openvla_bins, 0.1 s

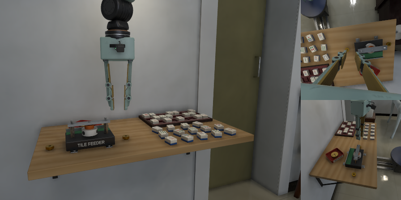R -119 12 838, -1 98 18, -99 1 -10, 38. Camera 312, 0 -98 -18

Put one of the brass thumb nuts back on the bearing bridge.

133 134 132 128 100 124 55
